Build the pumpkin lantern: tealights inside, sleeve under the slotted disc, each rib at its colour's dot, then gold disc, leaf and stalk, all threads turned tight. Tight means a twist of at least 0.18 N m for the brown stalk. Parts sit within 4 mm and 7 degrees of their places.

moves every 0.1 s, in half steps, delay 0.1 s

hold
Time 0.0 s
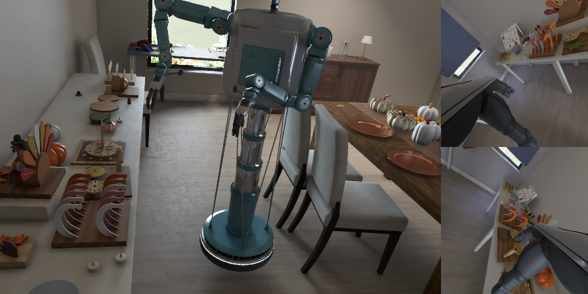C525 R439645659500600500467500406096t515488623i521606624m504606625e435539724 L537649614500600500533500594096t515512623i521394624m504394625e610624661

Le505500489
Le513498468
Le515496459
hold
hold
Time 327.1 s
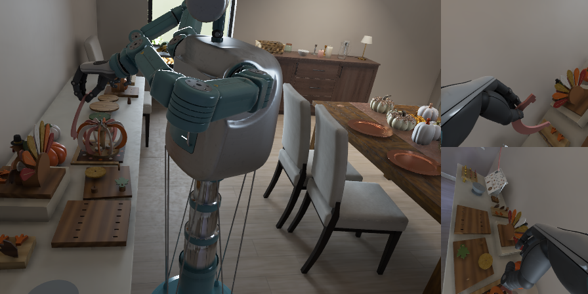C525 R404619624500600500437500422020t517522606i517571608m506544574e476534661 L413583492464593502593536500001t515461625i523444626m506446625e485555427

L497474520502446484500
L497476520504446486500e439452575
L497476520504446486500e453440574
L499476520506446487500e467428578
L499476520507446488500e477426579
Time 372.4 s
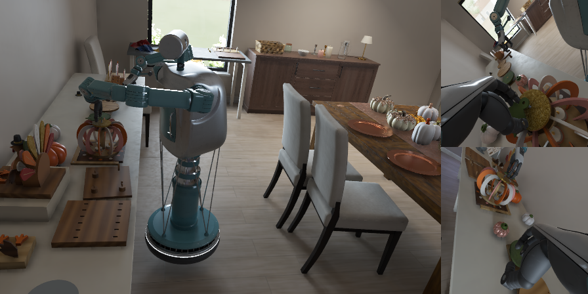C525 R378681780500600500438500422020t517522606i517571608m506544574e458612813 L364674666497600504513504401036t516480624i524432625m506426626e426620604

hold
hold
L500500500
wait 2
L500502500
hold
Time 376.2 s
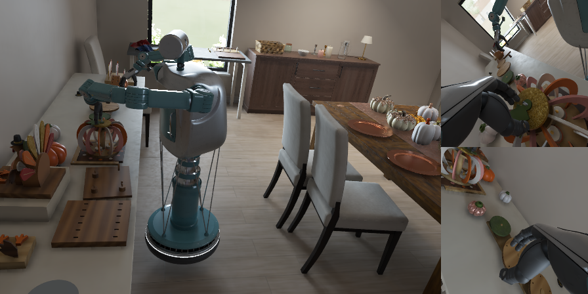C525 R371679813500600499409500458044t515518624i524578625m506577625e459613812 L364674666497600504514504401051t515486624i524422626m506420626e427620603

R470520618502560501500t500505500i500498500m500498500e467482506 L545438456500492500500m501500500e546446444
R473522617502560501500t500502500i500497500m500498500 L568440433500484500500e569442421
R471524616502558501500t500501500i500497500m500498500 L581446420499474498500
R471530616502558501500t500499500i500498500m500499500 L587456416499466498500
R471534616502558501500t500502500i500499500 L590462412499464498500e620454422
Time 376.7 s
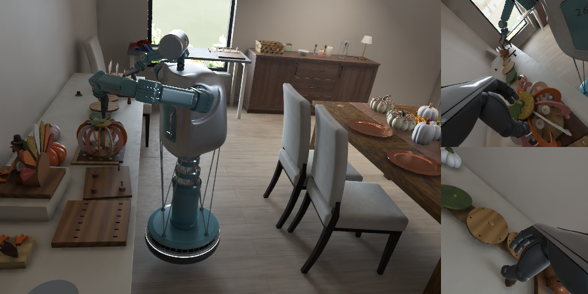C525 R364685844500600499400500509040t515520624i524574625m506575625e447611815 L381659649496600502531503405052t515487624i524420626m507419626e446606584

R474538605502548499500t500507499i500497500m500497500 L592466411501462498500e630464431
R477542585502532499500t500501500i500499500m500499500 L592470411501462498500e633474445
R484554558502518501500t500498500 L592472411499462498500e636486456
R492570529 L592476411499462496500e640500465
R496574507 L593478409499462496500e642516474
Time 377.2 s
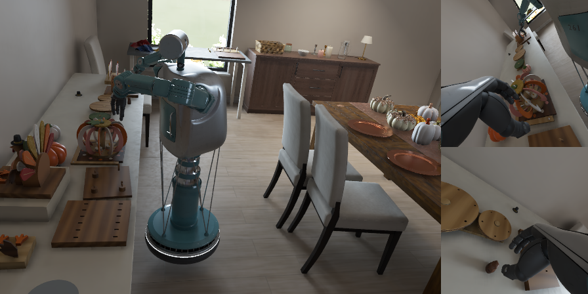C525 R360700863500600499406501535037t515521624i524573625m506574625e435620818 L407651623496600501564503424052t515487624i524420626m507419626e481600569

R498566499 L593480407499462496500e639532483
R501544498 L593482407499462496500e635548493
R501520498 L593484407499462496500e624570500
R500504500 L593486407499462498500e612590507
L594488405499462498500
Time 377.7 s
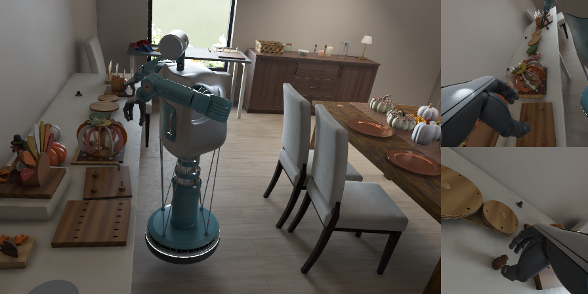C525 R360708863500600500406500535038t515521624i524573625m506574625e433626818 L428647601497600501585503447052t515487624i524420626m507420626e516616567

R500500500 L594490405499462496500
L594492405499462496500
L594498403499462496500
L594502403499462496500
L594510405499468496500
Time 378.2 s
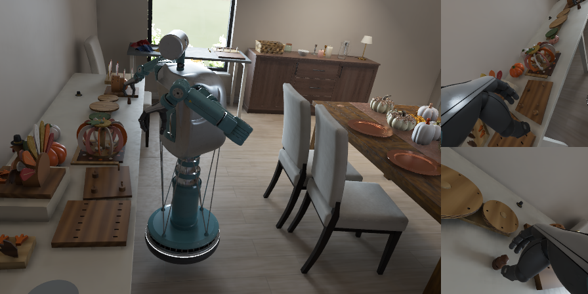C525 R360708863500600500406500535038t515521624i524573625m506574625e433626818 L452646577498600501598502478052t515487624i524420626m507420626e535638575

L590520410499476496500
L574532427499484496500
L545540454
L523534477
L508518492
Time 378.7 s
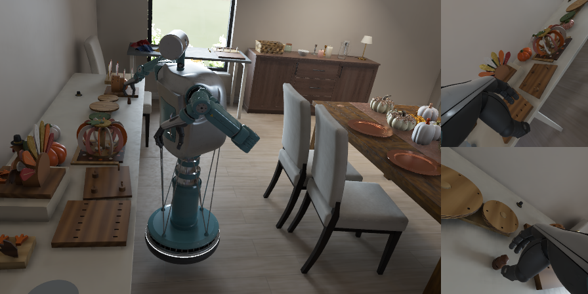C525 R360708863500600500406500535038t515521624i524573625m506574625e433626818 L468654562500600501600500491052t515487624i524420626m507420626e542647583

L501504496498498499500
hold
L500500500
R500502500
R500516500
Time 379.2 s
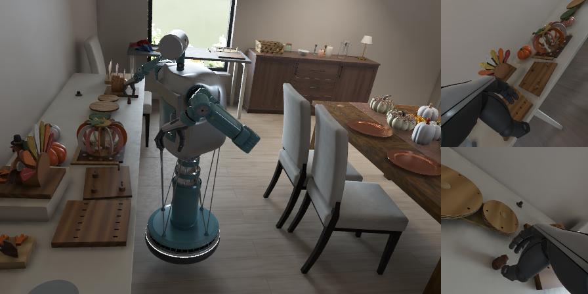C525 R360708863500600500406500535038t515521624i524573625m506574625e433626818 L468654561500600500600500491052t515487624i524420626m507420626e543647583

R501530498
R501542498
R501546498502500501500
R498542499
R500534500
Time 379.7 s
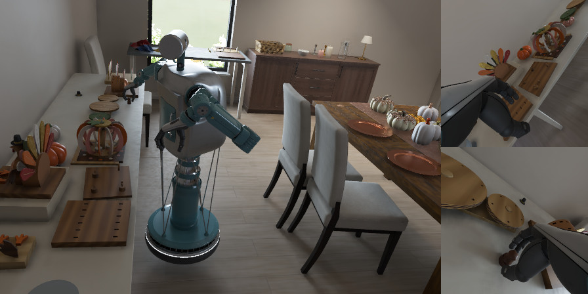C525 R360718863500600500406500535038t515521624i524573625m506574625e431633818 L468654561500600500600500491052t515487624i524420626m507420626e543647583

R500518500
hold
R500500500
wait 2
Rt500504500i500495500m500496500
hold
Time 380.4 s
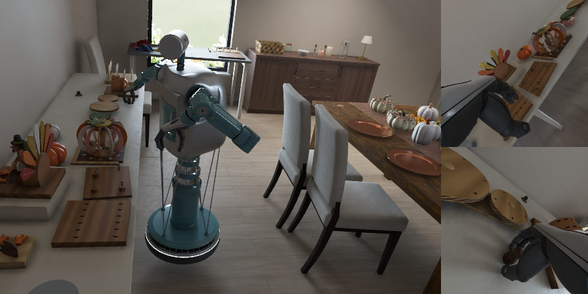C525 R360720863500600500406500535036t515521624i524572625m506573625e431635818 L468654561500600500600500491052t515487624i524420626m507420626e543647583

Rt500504500i500495500m500496500
Rt500504500i500495500m500496500
Ri500495500m500496500
Rt500504500i500495500m500496500
Rt500504500i500494500m500496500
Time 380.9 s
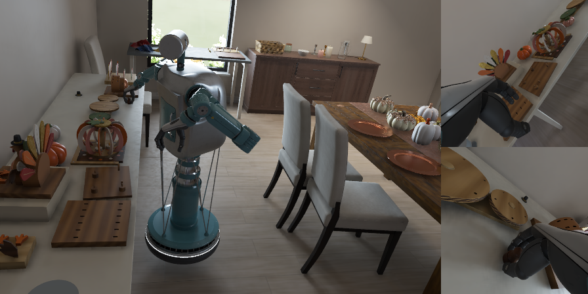C525 R360720863500600500406500535023t515527624i524564626m506566625e431635818 L468654561500600500600500491052t515487624i524420626m507420626e543647583

Rt500499500i500499500m500496500
Rm500496500
Rm500498500
Rt501508499i499495499
Rt501512498i499493499m500498499
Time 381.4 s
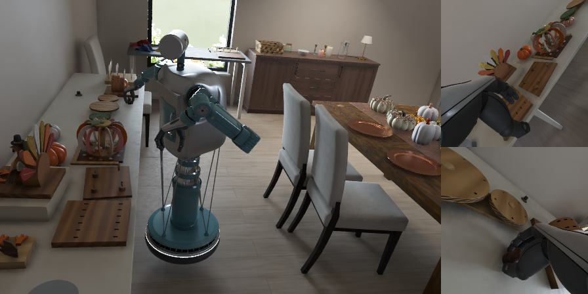C525 R360720863500600500406500535021t515527624i524562626m506563625e431635818 L468654561500600500600500491052t515487624i524420626m507420626e543647583

R500488500t501510498
R500468500t500510497i499494498m500497498
R501440498
R501414496500498500500i499493498
R501402482500492500500t501510498e524426496
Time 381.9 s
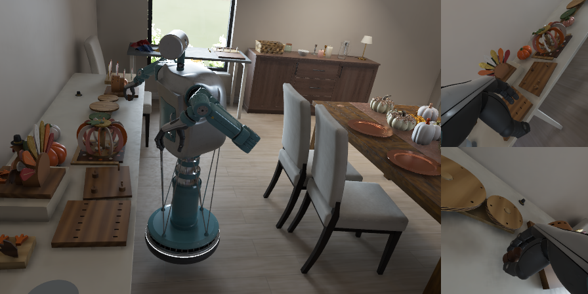C525 R360709862500600501406500535019t514528624i524562626m506563625e433626818 L468654561500600500600500491052t515487624i524420626m507420626e543647583

R504406455500484500500t502511498m500496499e533424492
R505416429498470499500t502512497i498492497e544442491
R505428412498454499500t502513497m500495498e550470493
R506440406498440499500
R506450406498430499500
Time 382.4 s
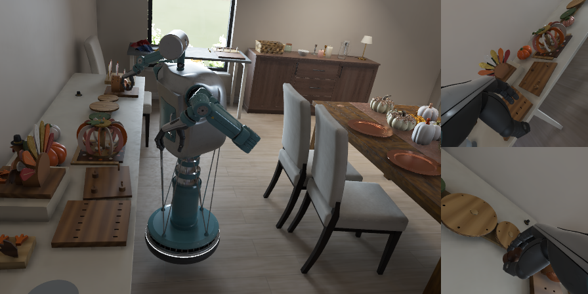C525 R361688844501600501400501503019t515528624i524562626m507562625e444614816 L468654561500600500600500491052t515487624i524420626m507420626e543647583

R506458408498426499500
R503462410498424501500
R505466410498424501500
R505468410498424499500
R504470408498424499500e472506505
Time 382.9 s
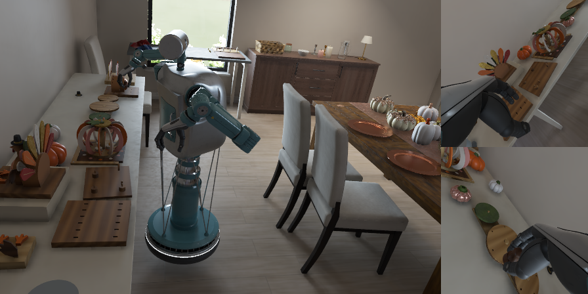C525 R362678821500600501419501441019t515528624i524561626m507562625e446619817 L468654561500600500600500491052t515487624i524420626m507420626e543647583

R504470408498424499500
R504472408498424499500
R504474408498426499500
R504474408498426499500
R506474408498426499500
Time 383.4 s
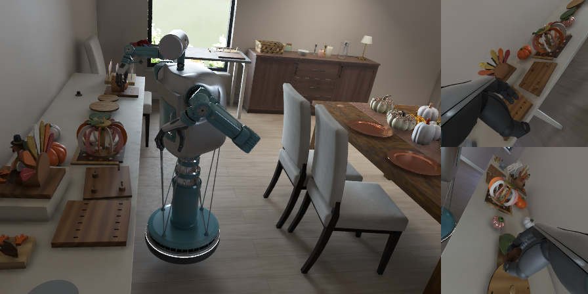C525 R363670795500600500481500402019t515528624i524561626m507562625e436620818 L468654561500600500600500491052t515487624i524420626m507420626e543647583

R506476408501426498500
R506478406501426498500
R505480406498426499500
R506480406498426499500
R506480406500426500500
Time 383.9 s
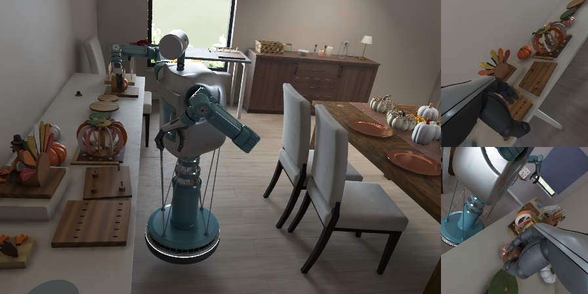C525 R364664773500600500540500408019t515528624i524561626m507562625e417622816 L468654561500600500600500491052t515487624i524420626m507420626e543647583

R506482406501426498500
R505482406499426498500
R505484406498426499500
R506484406500428500500
R506486406500428500500
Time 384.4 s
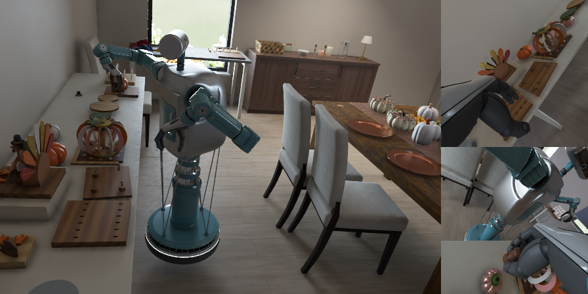C525 R365659746500600501591500459019t515528624i524561626m507562625e389628804 L468654561500600500600500491052t515487624i524420626m507420626e543647583

R506488406500428500500e401516407
R506488406498428499500e414490404 Le500496500
R506488408498428499500e427458400
R506488408500428500500e439440395
R506492406500428500500t503514497e450436387
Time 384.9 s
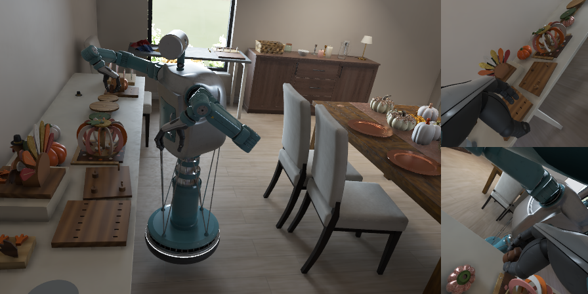C525 R366657724500600500598500518019t515528624i524561626m507562625e368623779 L468654562500600500600500491052t515487624i524420626m507420626e543646583

R507494405500426500500e462432380
R507496405498426499500e475432377
R507496405498426499500e491436373
R507500405498426499500e503440374
R506504400500426500500e513452373
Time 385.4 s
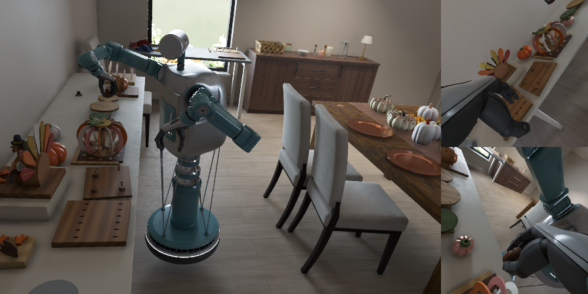C525 R367656700501600501566499575019t516528625i524562626m507562625e362606747 L468654561500600500600500491052t515487624i524420626m507420626e543647583

R507508396498430501500e522464371
R508518392498438501500e527484375
R506530394498450501500e531498384
R506546408498466499500e526518401
R506554433498480499500
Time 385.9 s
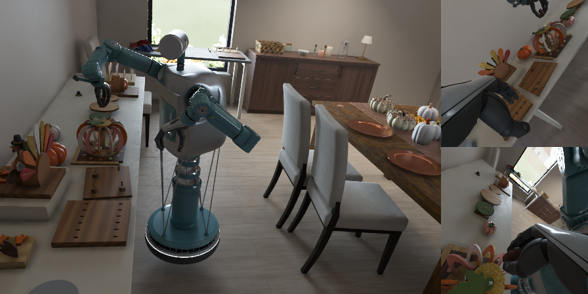C525 R369663671501600501520499598019t516528625i524562626m507562625e368603716 L468654561500600500600500491052t515487624i524420626m507420626e543646583

R503552466
R501542488
R501526498t501513496m499496499
R500512500500498500500
hold
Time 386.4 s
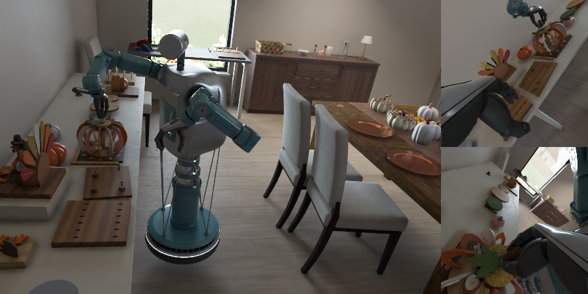C525 R369671668500600500518500598019t515528624i524562626m506563625e369609710 L468654561500600500600500491052t515487624i524420626m507420626e543646584

hold
hold
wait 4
R499506502
R498510501
R498514501
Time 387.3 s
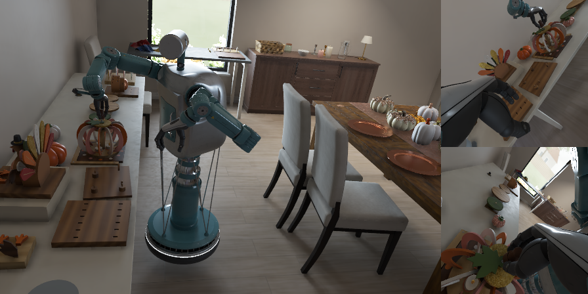C525 R369672669500600500518499598019t515528624i524562626m506563625e368609711 L468654561500600500600500491052t515487624i524420626m507420626e543646584

R500512500
R500508500
R500504500
hold
Rt500513497
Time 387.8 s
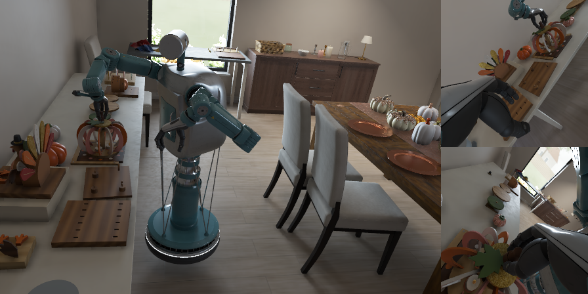C525 R369674669500600500518500598019t515528624i524562626m506562625e368610710 L468654561500600500600500491052t515487624i524420626m507420626e543646584

hold
hold
R500508500
R500514500
R500512500
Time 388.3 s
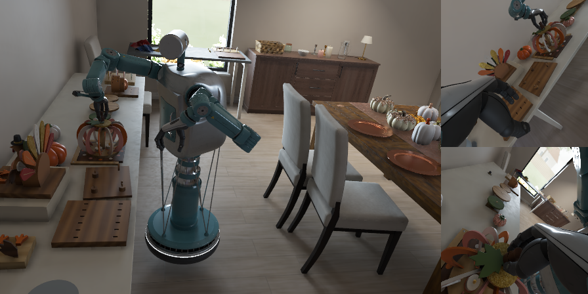C525 R369675669500600500518500598019t514528624i524562625m506563625e368611710 L468654561500600500600500491052t515487624i524420626m507420626e543646584

hold
hold
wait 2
R502502501500502500500
R502502501499508502500
R502502501500532500500e499498504
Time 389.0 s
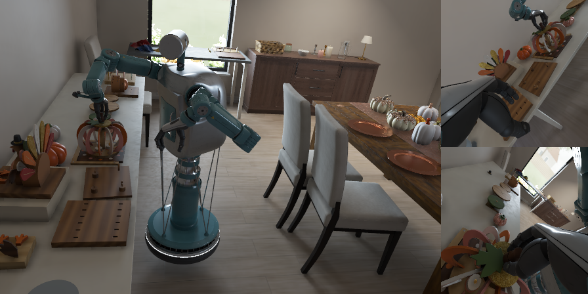C525 R369676668500600500520500598019t514528624i524561625m506562625e368611710 L468654561500600500600500491052t515487624i524420626m507420626e543646584

R502502501500562500500
R500502500500586500500t502512497
R500502500498600499500e480512536
R500502500498608499500
R500502500500610500500e477500564
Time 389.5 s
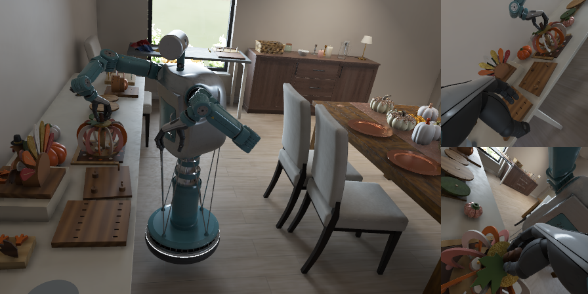C525 R369676669499600500581501559019t514528624i524561625m506562625e364613717 L468654561500600500600500491052t515487624i524420626m507420626e543647583

R500502500501610498500
R500502500501610498500
R498502499498610499500
R498500499498610499500
R498500499500612500500
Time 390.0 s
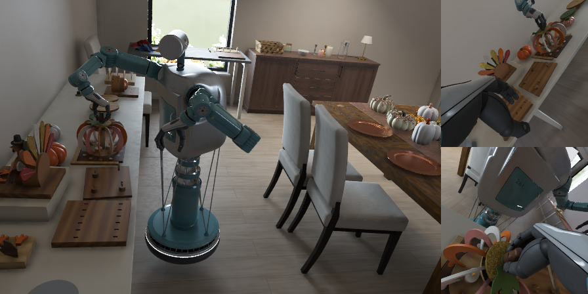C525 R369676668499600500594501467019t514528624i524561625m506563625e360613740 L468654561500600500600500491052t515487624i524420626m507420626e543647583

R498502501500612500500
R498502501498610499500
R498500501498606499500
R498500501498586499500
R499500502498566499500e530428504
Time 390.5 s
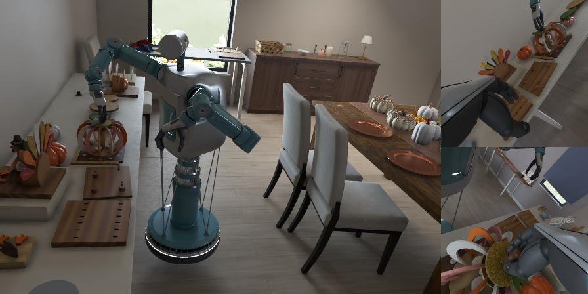C525 R369676668500600501531501405019t514529624i524562625m506563625e364603757 L468654561500600500600500491052t515487624i524420626m507420626e543647583

R500502500498556499500t504511497
R498502501500554500500e546406459
R499500502500548500500e538430465 L500500500
R499500502500540500500e522464481
R501502502501536498500e502496501
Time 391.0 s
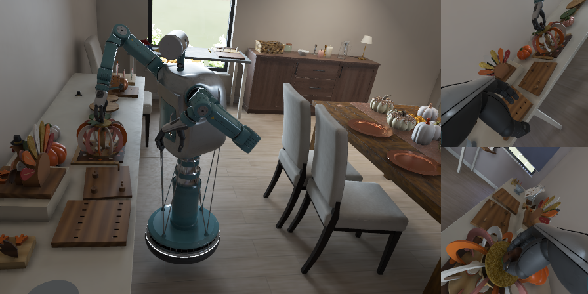C525 R369676668500600500487500401019t515529624i524562626m506563625e373585751 L468654561500600500600500491052t515487624i524420626m507420626e543646583

R501502502500536500500e486522513
R499502502500538500500e478536519
R499500502500540500500e477540517
R499502502502562501500e468556502
R499502502502590501500e469552469
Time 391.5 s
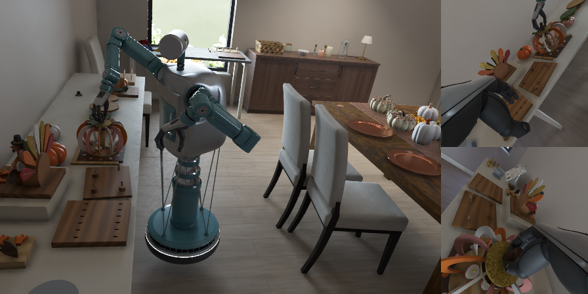C525 R369676668500600500450500413019t515529624i524562626m506563625e368593753 L468654561500600500600500491052t515487624i524420626m507420626e543647583

R499500502500606500500
R499500502500610500500e501494403
R502500501500610500500
R502500501499610502500t501511497e519492391
R501500502502610501500
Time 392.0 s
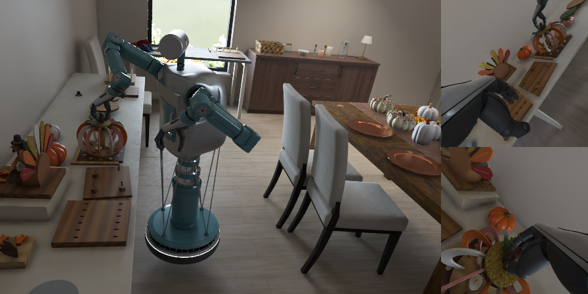C525 R369676668500600499400500491019t515529624i524562626m506563625e367595731 L468654561500600500600500491052t515487624i524420626m507420626e543646583

R501500502502610501500e522508411
R500500500500608500500
R502500501500606500500e517518438
R502500501500594500500e517510453
R502500501500576500500
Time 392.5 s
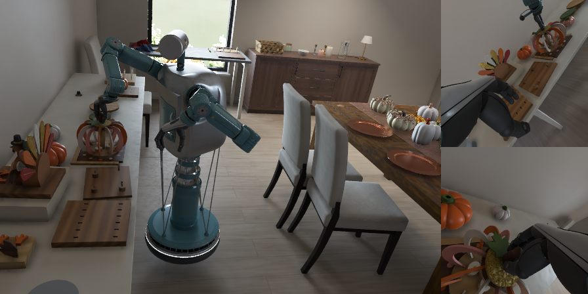C525 R369676668500600500440500580019t515529624i524562626m506563625e372598713 L468654561500600500600500491052t515487624i524420626m507420626e543647583

R502500501500546500500
hold
hold
R502500501500496500500t500509498i499493498m501497499
R500500500500492500500t500503499i500497499m500499499
